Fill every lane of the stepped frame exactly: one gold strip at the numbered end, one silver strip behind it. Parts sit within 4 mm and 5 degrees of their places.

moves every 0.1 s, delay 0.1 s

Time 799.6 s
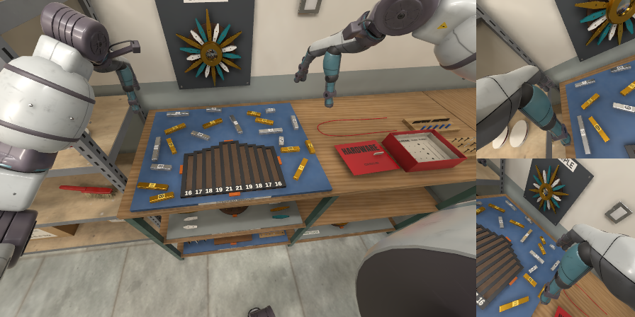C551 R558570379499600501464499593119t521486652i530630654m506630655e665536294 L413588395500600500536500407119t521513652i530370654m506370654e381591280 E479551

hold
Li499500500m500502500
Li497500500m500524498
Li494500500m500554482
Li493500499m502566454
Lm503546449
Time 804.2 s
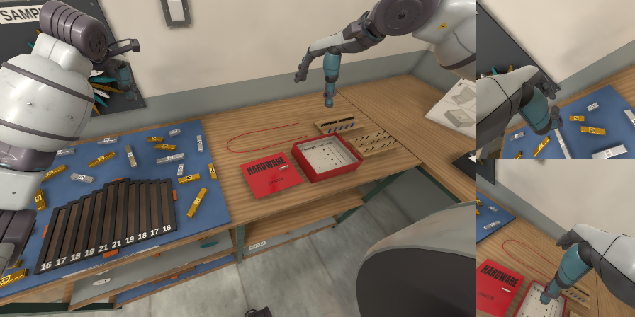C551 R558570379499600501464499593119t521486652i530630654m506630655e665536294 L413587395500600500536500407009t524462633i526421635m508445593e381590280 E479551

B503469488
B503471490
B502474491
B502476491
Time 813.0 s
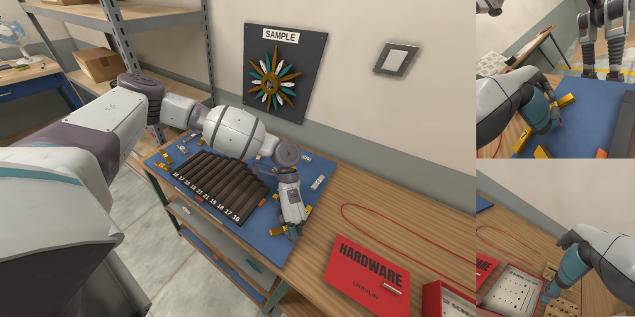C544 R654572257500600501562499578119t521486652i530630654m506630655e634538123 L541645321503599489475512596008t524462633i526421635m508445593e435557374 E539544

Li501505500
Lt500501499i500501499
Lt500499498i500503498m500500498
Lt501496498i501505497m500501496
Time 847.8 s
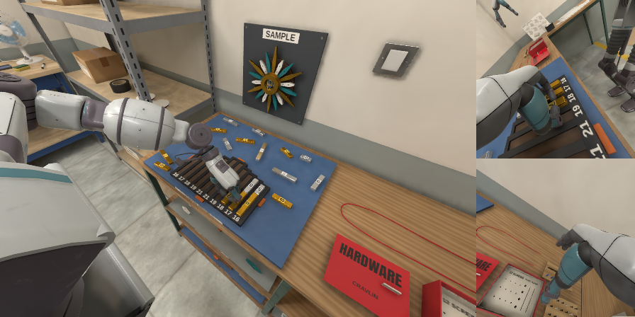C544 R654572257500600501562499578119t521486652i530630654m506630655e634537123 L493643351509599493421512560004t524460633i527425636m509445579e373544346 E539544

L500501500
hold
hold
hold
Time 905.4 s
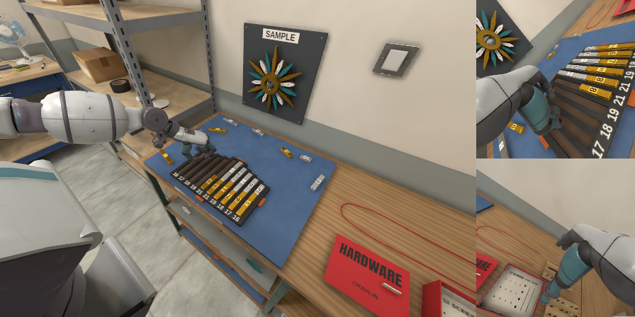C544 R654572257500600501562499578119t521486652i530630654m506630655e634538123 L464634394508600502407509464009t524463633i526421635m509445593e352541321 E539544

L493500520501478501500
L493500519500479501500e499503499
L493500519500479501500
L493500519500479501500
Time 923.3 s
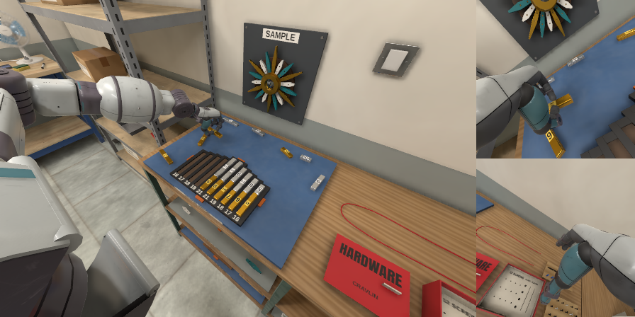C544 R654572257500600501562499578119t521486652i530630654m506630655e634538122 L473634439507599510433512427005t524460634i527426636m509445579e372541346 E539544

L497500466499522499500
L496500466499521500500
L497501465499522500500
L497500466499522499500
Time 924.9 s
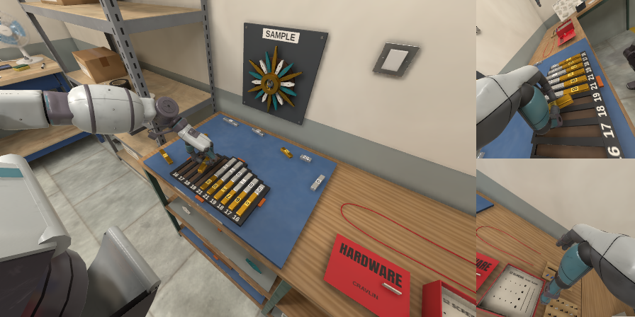C544 R654571257500600501562499578119t521486652i530630654m506630655e634538123 L468634385512599496407513535005t524460634i527426636m509445579e360542332 E539544

L498512476499520500500
L499515484499516501500
L499512492499510501500
L500507496
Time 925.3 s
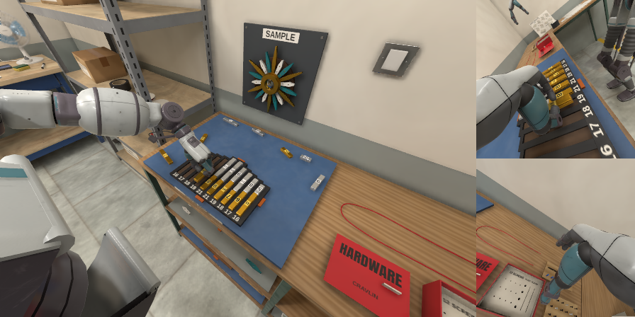C544 R654572257500600501562499578119t521486652i530630654m506630655e634537123 L467639376511599494418512557005t524460634i527426636m509445579e362542335 E539544

hold
hold
hold
hold
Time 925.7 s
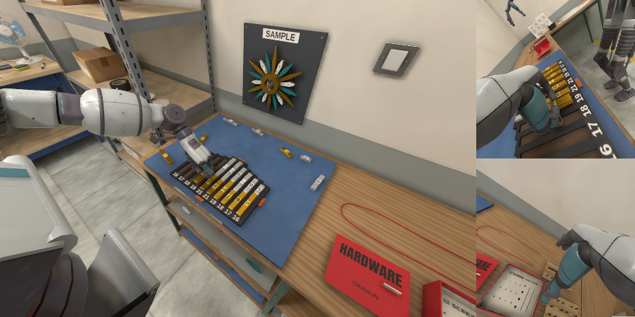C544 R654571257501600501562499578119t521486652i530630654m506630655e634538123 L467640376510599493420513558005t524460634i527426636m509445579e363542337 E539544

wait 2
L500502500
L500505499500501500500
L500507499t502493497m500499500
L500507500
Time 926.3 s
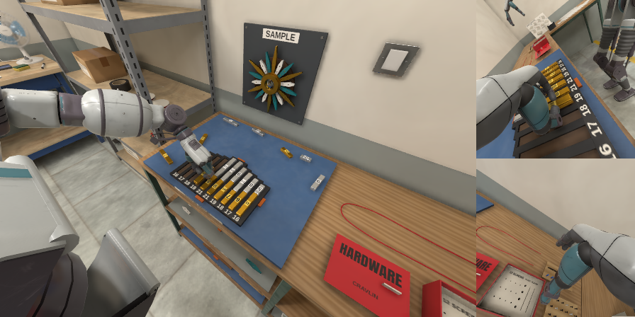C544 R654571257500600501562499578119t521486652i530630654m506630655e634538123 L467641375510599493420513559005t524460634i527426636m509445579e364542337 E539544

L500506500
L500505500
L500503500
L500502500
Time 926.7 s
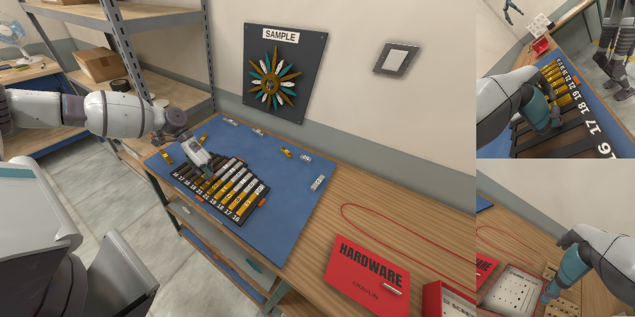C544 R654571257500600501562499578119t521486652i530630654m506630655e634538122 L467643375510599493420513559005t525460634i527426636m509444579e364543338 E539544

hold
hold
hold
hold
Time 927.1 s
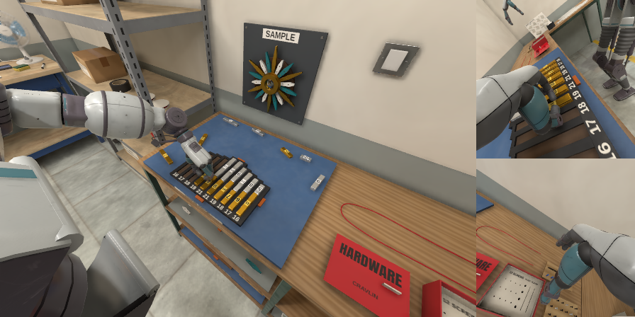C544 R654572257500600501562499578119t521486652i530630654m506630655e634538123 L467643375510599493420513559005t525460633i527425636m509444579e365543338 E539544

hold
Lt500497499i500503499
L500502500t501500500i500501500
L500500500t500501500i500499500
L500497500
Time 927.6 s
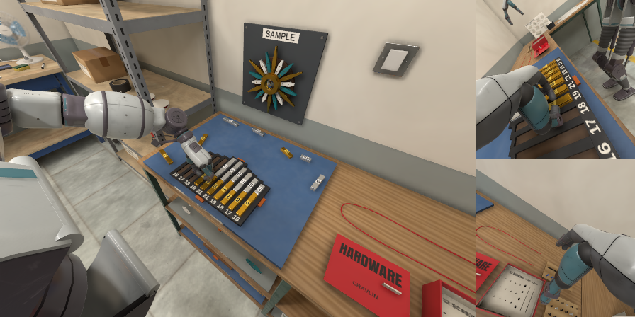C544 R654572257500600501562499578119t521486652i530630654m506630655e634538123 L467644375510599493420513559005t525460633i526425636m509444579e365543338 E539544

L501490500t500502500i500498500
L504482500t500503500i500496500m500501506
L516478499t500501500i500497499m500502509
L529479498500501500500m500502509
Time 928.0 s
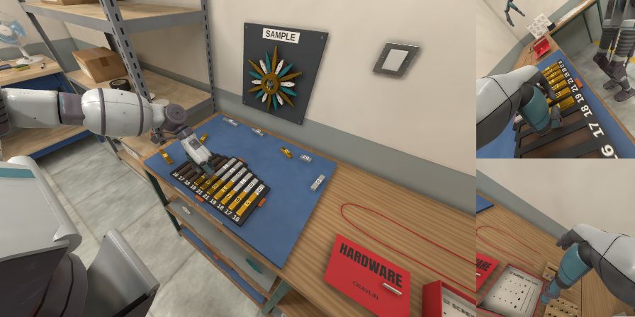C544 R654571257500600501562499578119t521486652i530630654m506630655e634538122 L468639375510599493420513559009t525463633i526422636m509445582e364542337 E539544

L545486498500502500500t499500500m500500507
L555494498m499499505e533493533
L560500498500502500500
L561499498m500500502
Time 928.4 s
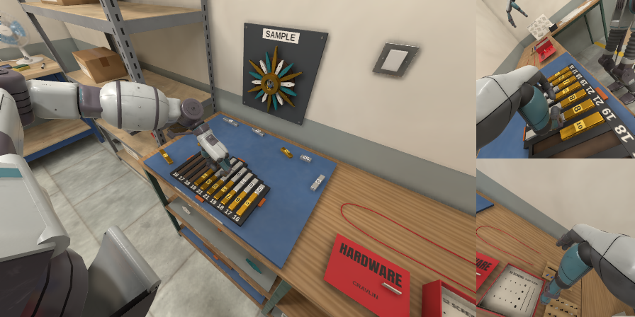C544 R654572257501600501562499578119t521486652i530630654m506630655e634537123 L487634374510599492421512560009t524463633i526421635m508446592e372541345 E539544

L560501496500501500500
L559500496500501499500
L559500497500502499500e548496529
L560500497e550495527
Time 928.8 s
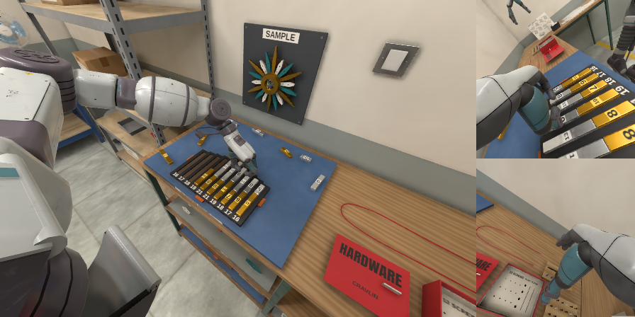C544 R654572257501600501562499578119t521486652i530630654m506630655e634537123 L511634373509599492422512562009t524463633i526421635m509446593e390539359 E539544

L561500498501501500500e552496525
L560500497501501500500e553499522
L559500497e553500519
L559499497500501499500e554500516
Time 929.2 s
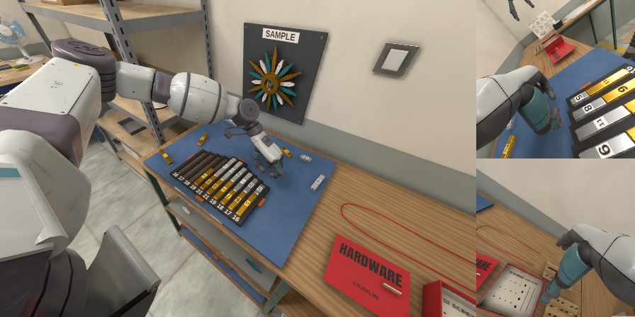C544 R654572257501600501563499578119t521486652i530630654m506630655e634537123 L535634372508599492424511564009t524463633i526421635m509446593e411537370 E539544

L559500496500502499500e555502514
L560500497e555503511
L560501496501501499500e556504509
L559500497501501499500e555504506
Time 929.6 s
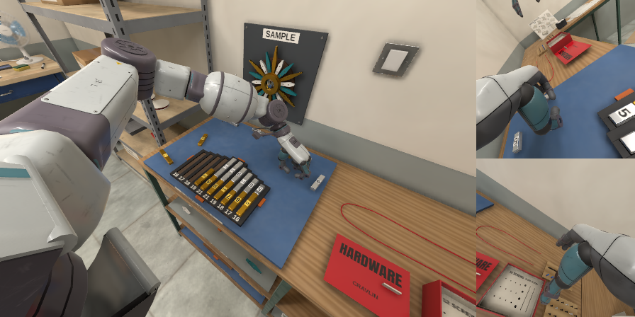C544 R654572257501600501562499578119t521486652i530630654m506630655e634537123 L559634371508599491425512565009t524463633i526421635m509446593e434538376 E539544

L554507497e553508503
L548512498500501499500e548512500
L535515499501501499500
L521516499501501500500
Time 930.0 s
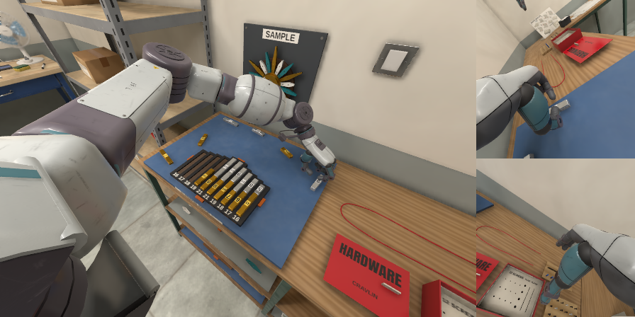C544 R654572258501600501562499578119t521486652i530630654m506630655e634537123 L580637370509599491426512566009t524463633i526421635m509446593e456541377 E539544

L509510500
hold
hold
hold
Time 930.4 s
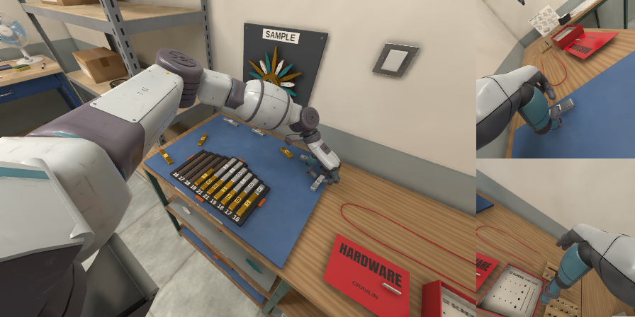C544 R654572257500600501562499578119t521486652i530630654m506630655e634537123 L584641370508599492427511567009t524463633i526421635m509446593e462544377 E539544

hold
hold
hold
L499506500500501500500
L499512501
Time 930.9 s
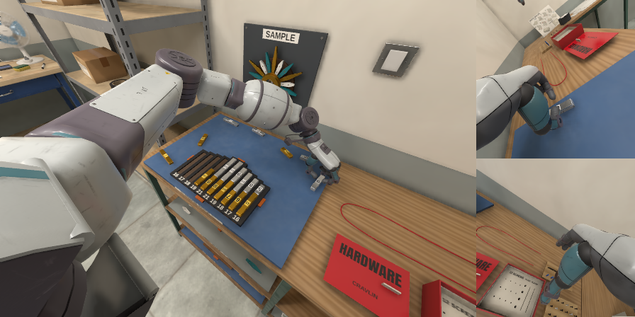C544 R654572257500600501562499578119t521486652i530630654m506630655e634537123 L584641370508599492427511567009t524463633i526421635m509446593e462544377 E539544

L499515501500501500500
L500512501t500498500i500502500
L501508500t500495500i500505500
hold
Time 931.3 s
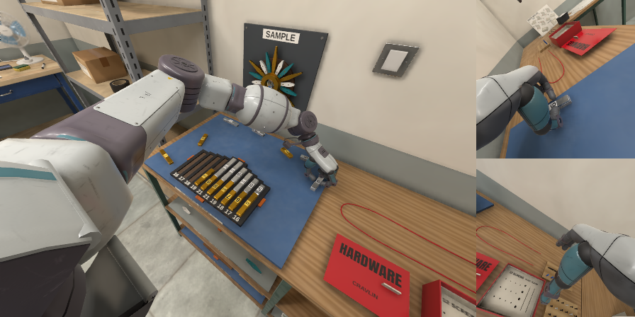C544 R654572257500600501562499578119t521486652i530630654m506630655e634537123 L583645370508599492428511568008t524462633i526422635m509446593e463548376 E539544

Lt500496500i500505500
Lt500500499i500501499
Lt501498498i501503498m500500498
Lt501496497i501505497m500501496
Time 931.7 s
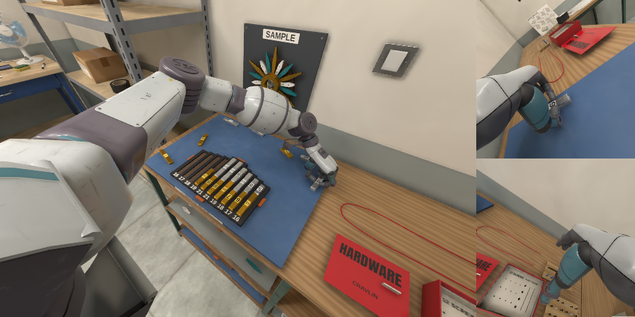C544 R654572258500600501562499578119t521486652i530630654m506630655e634537123 L584646370509599492428511568004t524460634i526425636m509446593e463548376 E539544

hold
L499496500t501494498i501506498m500500496e499495501
L498488500m500500496e496490501
L491479502m500500496e487486502
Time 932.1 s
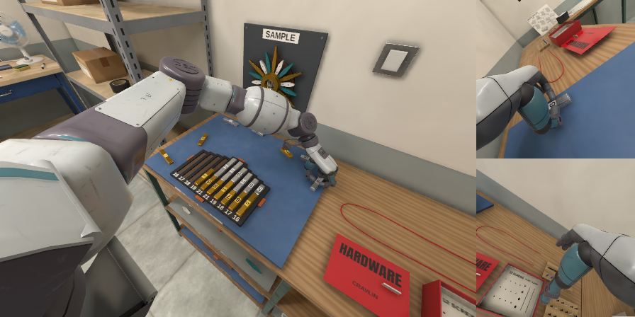C544 R654572257500600501562499578119t521486652i530630654m506630655e634537123 L583646370508599492428511568004t524460633i527425635m509446589e463548376 E539544

L479474506500499500500m500500496e474483502
L462478510500498500500e461484502
L451482513m500500496e451487500
L444488514499498500500e446491497
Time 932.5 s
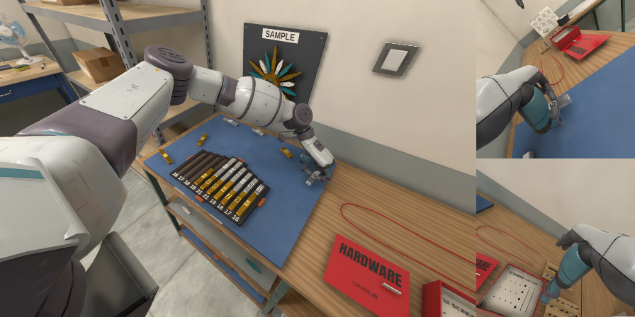C544 R654572257500600501562499578119t521486652i530630654m506630655e634538123 L575637372509599493427511567004t524460633i527425636m509446583e453541377 E539544

L442495515499498500500e446496495
L442499515499498500500m500499498e448497493
L442501515e450500491
L443499515500498501500e450499488
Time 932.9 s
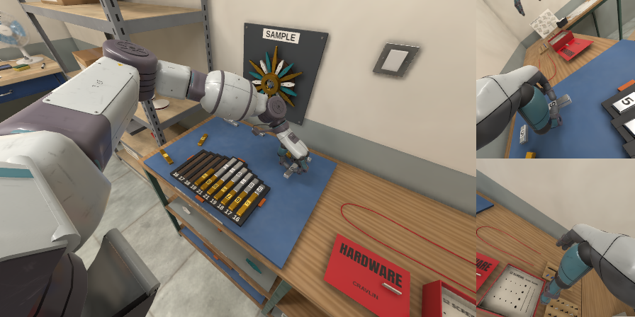C544 R654572257500600501562499578119t521486652i530630654m506630655e634538122 L553634377510599493425512565004t524460633i527425636m509446580e432539375 E539544

L442500515500498501500e452500486
L442501514e454500485
L442501514499499500500e457500484
L443500515499498501500m500499499
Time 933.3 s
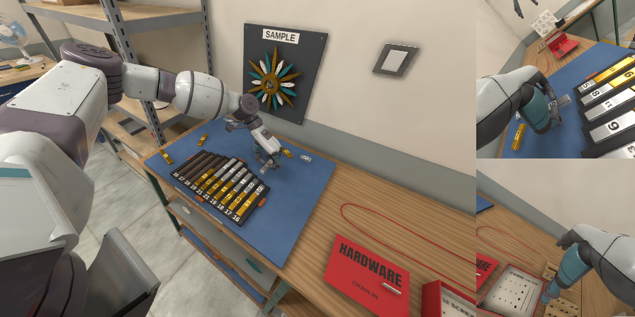C544 R654572257500600501562499578119t521486652i530630654m506630655e634538123 L530634384510599493423512563004t524460633i527425636m509445579e412539370 E539544

L443498516500498501500
L442501515500498501500
L442501514500498500500e464501480
L445503514500498500500
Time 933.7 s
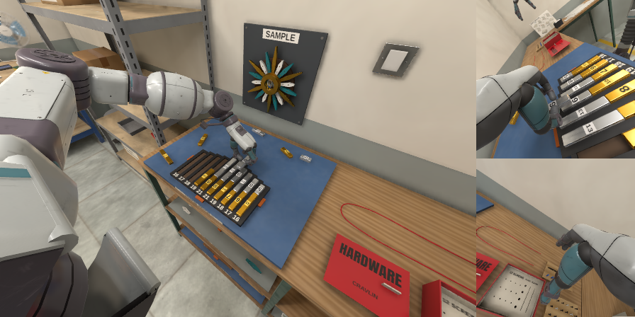C544 R654572257500600501562499578119t521486652i530630654m506630655e634538123 L507634389510599493422512561005t524460633i527425636m509444578e394540362 E539544

L450507513500498501500
L460512511
L473514507500499501500
L486511504
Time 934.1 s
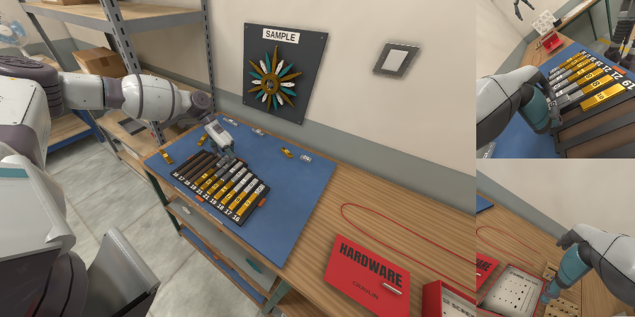C544 R654571257500600501562499578119t521486652i530630654m506630655e634538123 L486637394510599493420512559005t524460633i527425636m509444578e383541354 E539544

L495506502
hold
hold
hold
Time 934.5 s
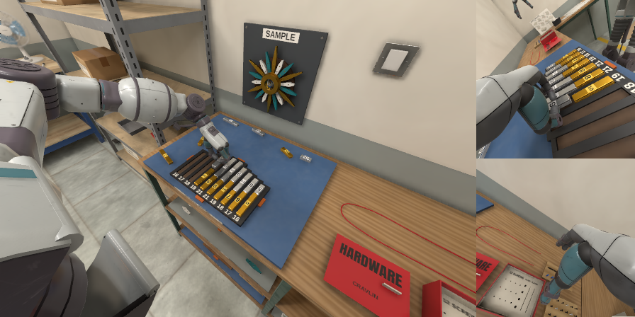C544 R654572257500600501562499578119t521486652i530630654m506630655e634538122 L482640395510599493420512558005t524460633i527425636m509444578e382542354 E539544

hold
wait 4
L501500499
hold
hold
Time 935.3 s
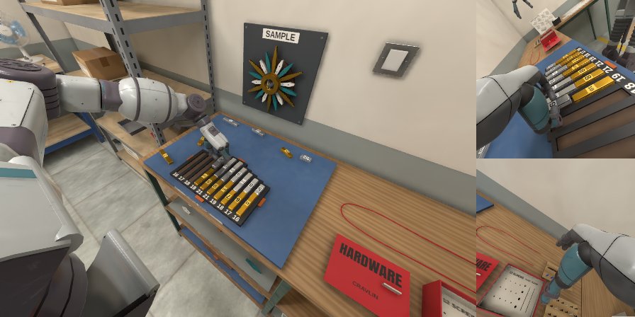C544 R654572257500600501562499578119t521486652i530630654m506630655e634538123 L483640395510599493420512558005t524460633i527425636m509444578e382542354 E539544

hold
L499502499
L498505498500501500500
L497506497
L497506497
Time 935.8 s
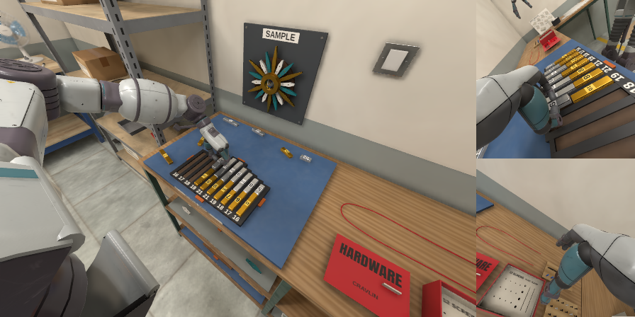C544 R654572257500600501562499578119t521486652i530630654m506630655e634538123 L482641395509599493420512559005t524460633i527425636m509444578e382542354 E539544

L498505498
L500505499
L501503500
L500502500
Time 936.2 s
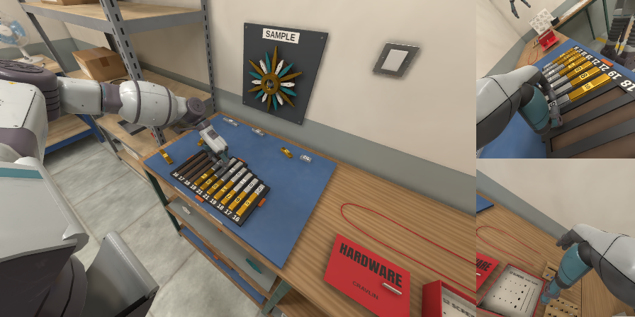C544 R654572257500600501562499578119t521486652i530630654m506630655e634538123 L482643394509599493420512559005t524460633i527425636m509444578e382542354 E539544

hold
hold
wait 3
L500501500t500497499i500503499
Lt499500500i500501500
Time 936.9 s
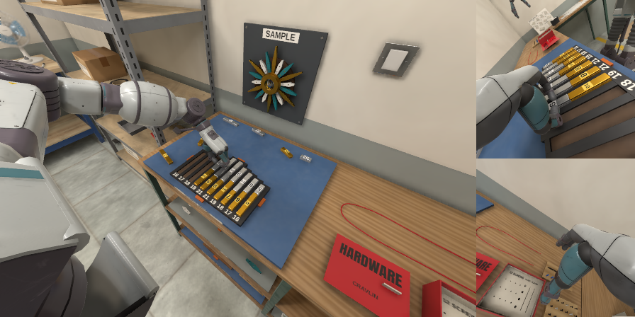C544 R654572257500600501562499578119t521486652i530630654m506630655e634538122 L482643394509599493420512559005t524460633i527425636m509444578e382542354 E539544

L500499500t500501500i500499500
L500496500
L501489500500499500500t500502500i500498500
L504482500500497500500t500502500i499496500m500501506
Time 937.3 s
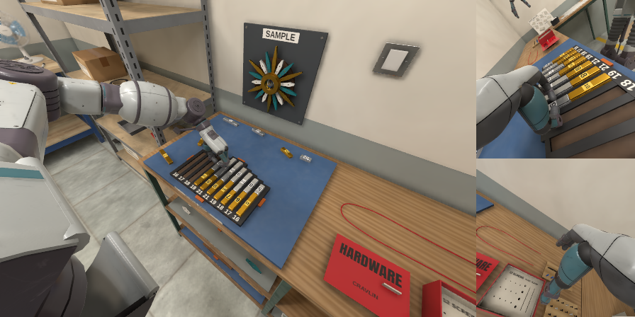C544 R654572257500600501562499578119t521486652i530630654m506630655e634538122 L482643394509599493420512559006t524461634i527425636m509444578e381542353 E539544

L514478503500492500500m500501507e497493498
L525480506500486501500m500500507
L538487510501483502500m500500508
L547496512501482502500m500500507
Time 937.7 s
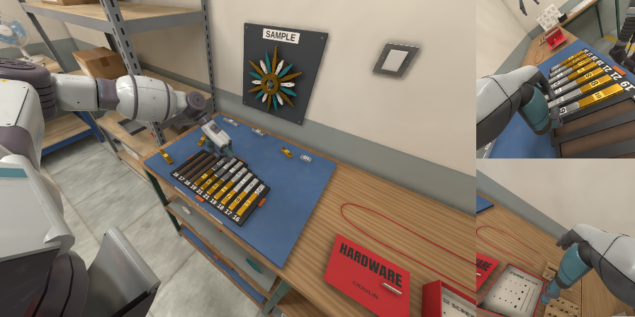C544 R654572257501600501562499578119t521486652i530630654m506630655e634537123 L487635395510599494414511550009t524463633i526421636m509445585e381540353 E539544

L552500514501481501500t500499500
L553500514501480501500m500500502e529493519
L552499513501480501500e531489519
L552499513501481502500
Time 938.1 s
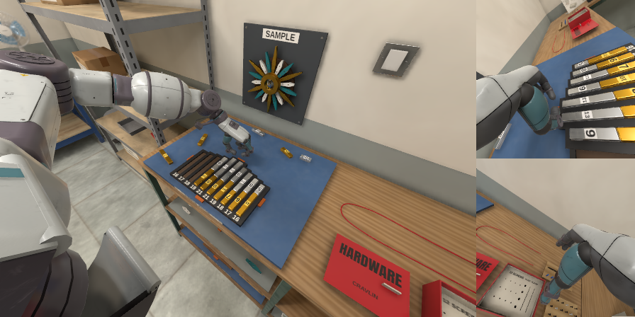C544 R654572257501600501562499578119t521486652i530630654m506630655e634537122 L506635400507600497404508526009t524462634i526421636m509445592e390539359 E539544

L552500513501481502500
L553500513502481502500m500500501e539491518
L553500514502481501500e541493517
L552500514501481501500e543494516
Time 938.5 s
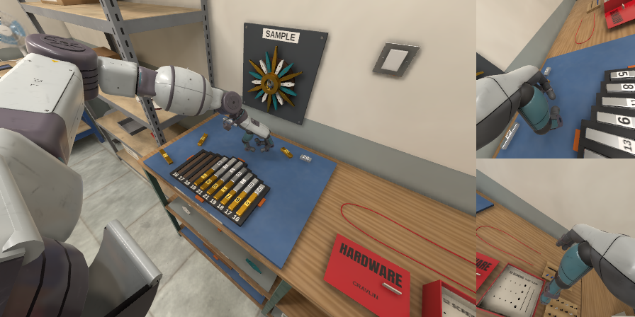C544 R654571257501600501562499578119t521486652i530630654m506630655e634537123 L527634406504600499400504500008t524462634i526421636m509446592e405534367 E539544

L552501514500481501500e545497515
L551502513501480502500e549495514
L549507513501480502500e548501512
L544512511501481501500e546506510
